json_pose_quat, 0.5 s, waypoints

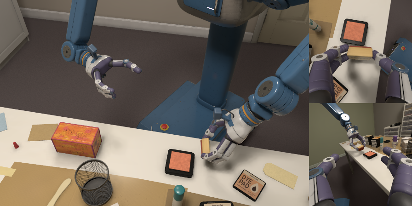R 570 -2 143, 0 100 0, 99 0 -13, 97, tips 0 -57 146, 12 57 147, -12 56 147. L 551 300 62, 35 -41 -85, -79 -61 -3, 46, tips 0 31 145, 12 -33 146, -12 -33 146. Camera 985 462 684, -54 -44 -72, -65 76 1
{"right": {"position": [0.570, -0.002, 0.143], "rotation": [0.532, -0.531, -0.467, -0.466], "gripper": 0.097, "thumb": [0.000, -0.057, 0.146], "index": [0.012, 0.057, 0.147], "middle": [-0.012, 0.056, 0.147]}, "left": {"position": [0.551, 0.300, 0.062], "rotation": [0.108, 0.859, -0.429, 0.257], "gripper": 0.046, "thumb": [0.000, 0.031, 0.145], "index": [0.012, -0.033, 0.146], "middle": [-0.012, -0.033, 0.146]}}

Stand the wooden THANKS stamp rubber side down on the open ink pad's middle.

{"right": {"rotation": [0.531, -0.532, -0.467, -0.466], "gripper": 0.096, "index": [0.012, 0.056, 0.147]}, "left": {"position": [0.592, 0.266, 0.072], "rotation": [-0.011, 0.878, -0.477, 0.038], "gripper": 0.031, "thumb": [0.000, 0.008, 0.138], "index": [0.012, -0.012, 0.141], "middle": [-0.012, -0.011, 0.141]}}
